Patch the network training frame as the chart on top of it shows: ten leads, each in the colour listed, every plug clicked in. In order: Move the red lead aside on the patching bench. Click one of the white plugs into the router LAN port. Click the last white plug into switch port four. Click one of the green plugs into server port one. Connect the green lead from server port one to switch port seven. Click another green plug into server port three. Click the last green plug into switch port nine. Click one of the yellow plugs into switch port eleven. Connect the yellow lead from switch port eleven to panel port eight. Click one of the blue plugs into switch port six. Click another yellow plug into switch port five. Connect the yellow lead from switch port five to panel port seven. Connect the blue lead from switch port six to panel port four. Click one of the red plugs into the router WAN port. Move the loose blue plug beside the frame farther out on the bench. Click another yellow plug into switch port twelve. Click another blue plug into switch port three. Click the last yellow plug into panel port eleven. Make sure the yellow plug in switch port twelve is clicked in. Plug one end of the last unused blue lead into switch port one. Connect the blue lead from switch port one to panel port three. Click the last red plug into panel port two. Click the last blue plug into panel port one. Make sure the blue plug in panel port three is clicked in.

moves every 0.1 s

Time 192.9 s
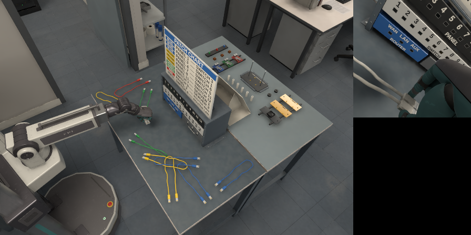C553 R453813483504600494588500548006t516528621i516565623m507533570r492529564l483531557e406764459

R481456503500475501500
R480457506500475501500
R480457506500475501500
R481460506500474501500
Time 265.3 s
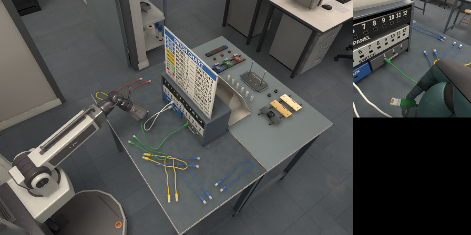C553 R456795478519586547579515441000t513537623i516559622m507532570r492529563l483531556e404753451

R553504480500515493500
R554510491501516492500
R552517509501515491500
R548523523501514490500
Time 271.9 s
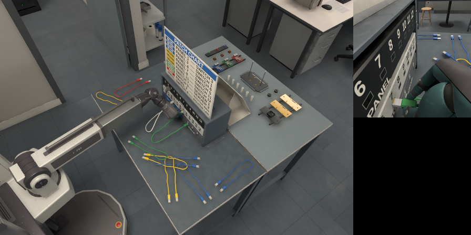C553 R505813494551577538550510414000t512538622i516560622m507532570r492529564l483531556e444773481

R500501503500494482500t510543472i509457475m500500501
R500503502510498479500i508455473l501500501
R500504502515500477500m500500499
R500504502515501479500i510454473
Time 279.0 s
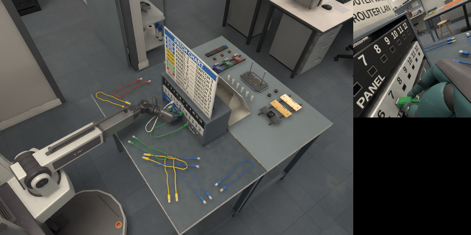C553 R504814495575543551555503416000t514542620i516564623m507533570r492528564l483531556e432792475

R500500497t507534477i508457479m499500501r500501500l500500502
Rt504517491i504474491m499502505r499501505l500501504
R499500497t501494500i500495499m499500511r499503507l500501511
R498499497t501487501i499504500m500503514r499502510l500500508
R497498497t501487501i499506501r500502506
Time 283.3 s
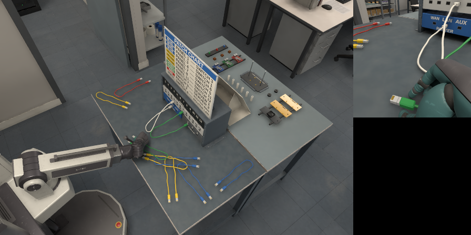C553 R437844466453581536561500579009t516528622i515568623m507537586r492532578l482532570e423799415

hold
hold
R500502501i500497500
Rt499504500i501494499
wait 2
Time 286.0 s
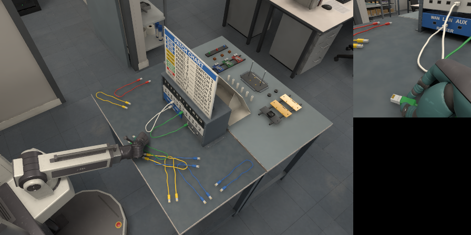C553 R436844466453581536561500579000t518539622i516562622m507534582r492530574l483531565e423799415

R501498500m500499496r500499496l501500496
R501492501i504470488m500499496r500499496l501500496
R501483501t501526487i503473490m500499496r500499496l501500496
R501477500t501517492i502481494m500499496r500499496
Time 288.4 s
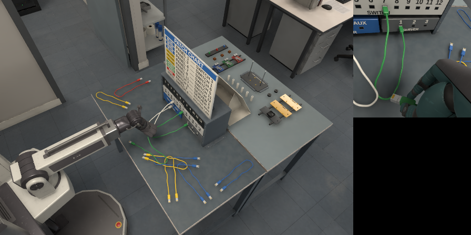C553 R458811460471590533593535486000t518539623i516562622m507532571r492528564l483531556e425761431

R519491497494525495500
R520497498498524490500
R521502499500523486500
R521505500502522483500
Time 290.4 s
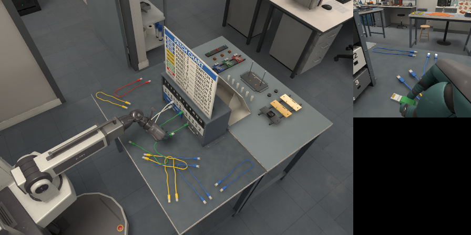C553 R489814452553580530553496415000t518538623i516562622m507532570r492528564l483531556e426776445

B490463500
B492470500
R499500503500500499500 B495482500
R499500503
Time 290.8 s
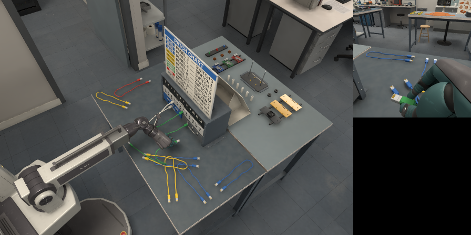C553 R496814442553579530553497415000t518538623i516562622m507532570r492528564l483531556e432776434

hold
hold
hold
R502502500
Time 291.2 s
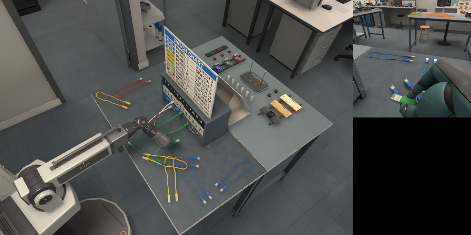C553 R496814442553579530553496415000t518538623i516562622m507532570r492528564l483531556e432776434

R503509505
R507518510
R519526515
R532530519t499513495
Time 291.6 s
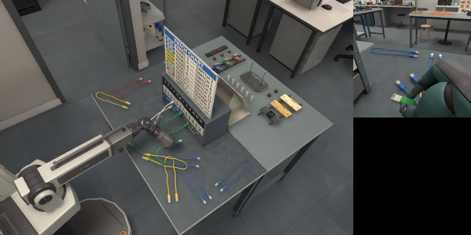C553 R501822448553579530553496415000t518538623i516562622m507532570r492528564l483531556e437782438

R541526523t499515494i502484496
R543521526t500518493i503481495
R539517525t501521491i504478493
R531513521t501525488i504476491
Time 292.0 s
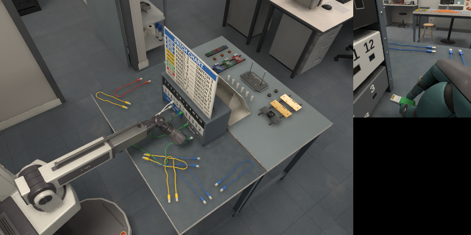C553 R517831457553579530553496415000t518537623i516561622m507532570r492528564l483531556e454791449

R518507511500500500500t502529486i504474490
Rt503531484i503471488
Rt503528486i502474490
R500499500t502519492i501483495
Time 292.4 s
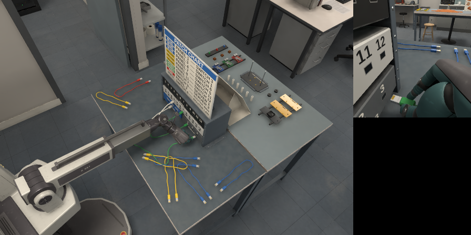C553 R521832460553579530553496415000t517538623i516560622m507532570r492528564l483531556e458792452

Rt502515494i502488497
Rt501515494
Ri502489497
hold
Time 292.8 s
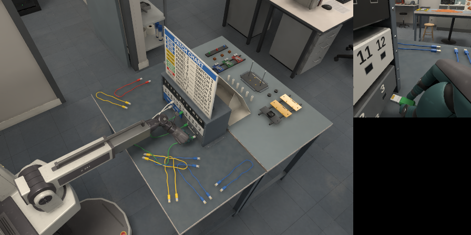C553 R521832460553579530553496415000t518537623i516561622m507532570r492528564l483531556e458792452

hold
hold
hold
R502499500503497501500
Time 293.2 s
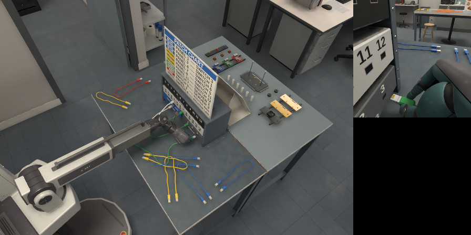C553 R521832460553579530553497415000t518537623i516561622m507532570r492528564l483531556e458792452

R504500500505494501500
R505500499506493501500t501516494i502486496
R504500500506493500500t500515494i501487496
R502499500504496500500t501518493i502484496
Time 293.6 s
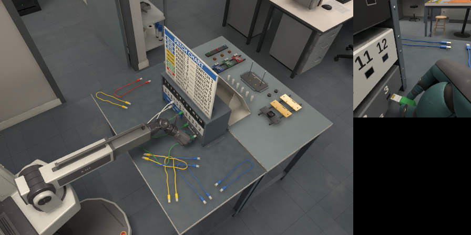C553 R523832461549577542561504421000t518538623i516561622m507532570r492528564l483531556e459791446

R501500500t501516494i502486496
Rt500514494i502487496
Rt500515494i502488497
hold
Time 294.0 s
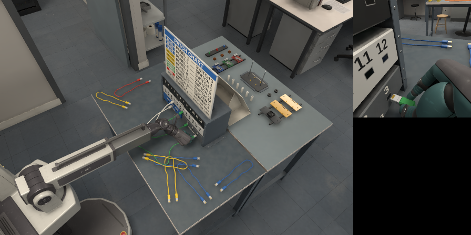C553 R523832461549576542561505421000t518537623i516561622m507532570r492528564l483531556e459791445

hold
R502501501499498498500
R503502503497497497500
R503501503498498498500
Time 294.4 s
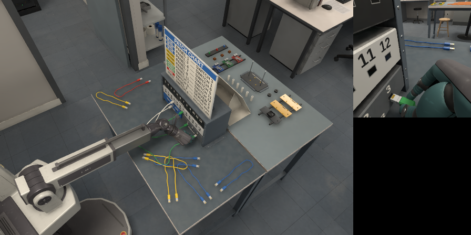C553 R524832461549576542564501423000t518537623i516561622m507532570r492528564l483531556e459792445

R503500502
R502501501
R501502501
R501502500
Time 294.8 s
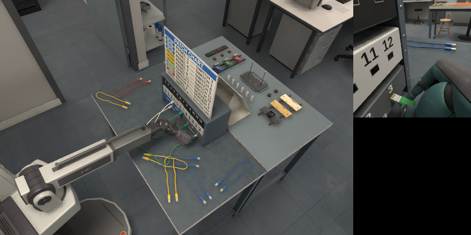C553 R524833462550576542564501423000t518537623i516561622m507532570r492528564l483531556e459793446

R502502499
R503500499
R502498500
R501497502
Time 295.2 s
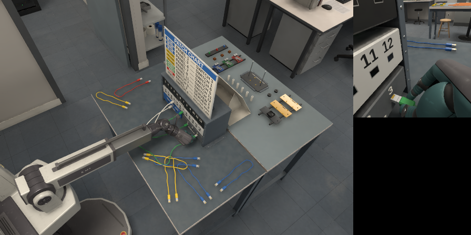C553 R525832462550576542564501423000t518537623i516561622m507532570r492528564l483531556e460793446

R500497503
R500500502
R501503501
R502504500
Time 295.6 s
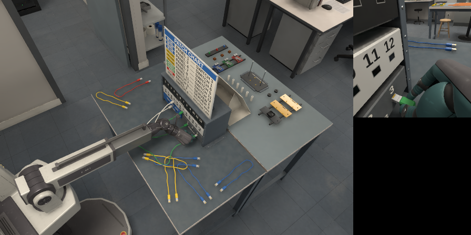C553 R525833462550576542564501423000t518537623i516561622m507532570r492528564l483531556e460793446

R503502499
R502500500t501519492i502485495
R502499502t502522490i503482494
Rt503525489i504479493
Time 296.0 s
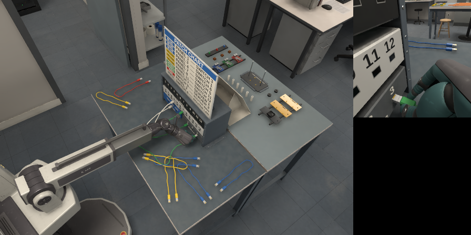C553 R525833462550576542564501423000t517538623i516561622m507532570r492528564l483531556e460793446

R501500501t503527487i504475491
Rt504529486i505472489
Rt503528485i503468486
R501500502500501499500t504533481i505464483
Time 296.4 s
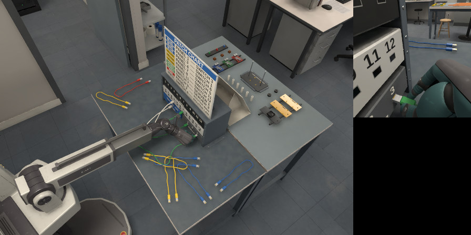C553 R525832462550576542563501423000t517539623i516561622m507532570r492528564l483531556e460793446

R501499502501505498500t504530484i506469487
R501499504503508495500t505534481i507466485
R501501503507506489500t506537477i508462481
R501504501512503483500t507541473i509458477
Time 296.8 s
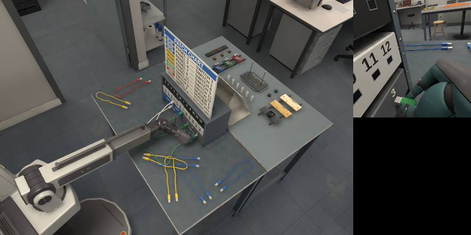C553 R525832463562566543557500418000t517539623i516561622m507532570r492528564l483531556e458796449

R501505500514501480500t506538476i508461480
R501504500514501481500t506532483i507467486
R502502502510501489500t505540475i507463482
R504501504505501497500t507544471i509459479
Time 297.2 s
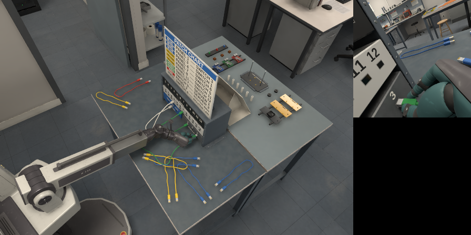C553 R526833463574544551556503417000t515540623i516562622m507532570r492528564l483531556e453807445

R505500505503502500500t508545469i509457476
R505500506504502501500
R505501508504502502500
R505502509503501502500t509543470
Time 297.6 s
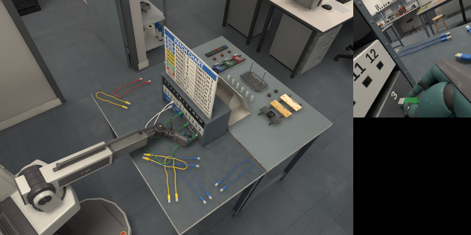C553 R526832464575543551553508415000t513543621i515565623m507533570r492528564l483531556e453806447

R507503508503501502500
R509503506503501502500
R509501503
R510500503501500501500
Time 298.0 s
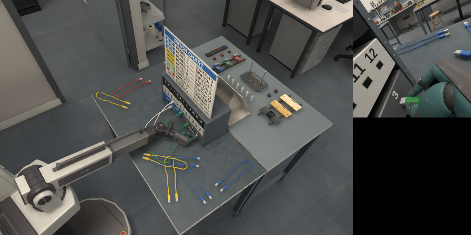C553 R526833465575543551551512415000t511545621i515566623m507533570r492528564l483531556e454806448

R509500505
R508500508
R507502510
R507504510t512538473
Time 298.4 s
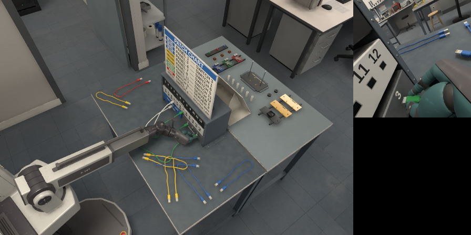C553 R527832466575543550550513414000t511546620i515568623m507533570r492528564l483531556e455805449

R507504507
R507503503
hold
hold
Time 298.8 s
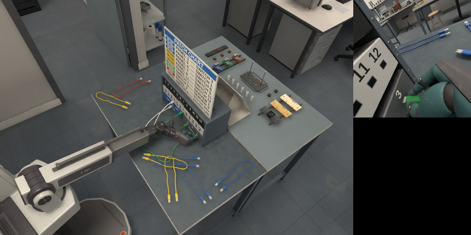C553 R527832466575543550550513414000t511546620i515567623m507533570r492528564l483531556e455805449

R505501506
R504500508
R505502507
R507503504
